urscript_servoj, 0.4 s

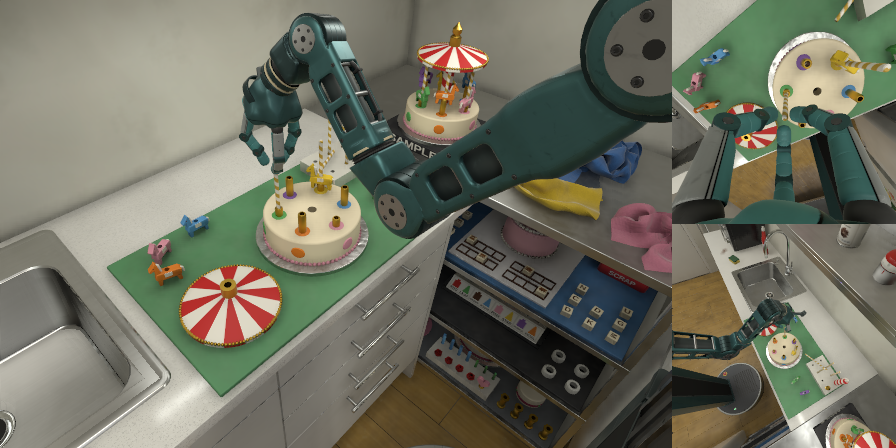R joints 5 31 104 22 -95 154, 574 0 211, 8 -1 -100, -86 -51 -6, 17, tips 0 -17 152, 15 8 152, -15 8 152. Torso joints 830. Base. Camera 30 408 654, 51 -55 -66, -71 -70 2
servoj([0.0809, 0.5349, 1.8121, 0.3773, -1.6580, 2.6792])
rq_move(225)
set_thumb([0.000, -0.017, 0.152])
set_index([0.015, 0.008, 0.152])
set_middle([-0.015, 0.008, 0.152])
set_torso([0.830])
set_base([0.000, 0.000, 0.0000])

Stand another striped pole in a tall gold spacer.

servoj([0.0810, 0.5712, 1.8340, 0.3800, -1.7140, 2.7009])
rq_move(223)
set_index([0.015, 0.009, 0.152])
set_middle([-0.015, 0.009, 0.152])
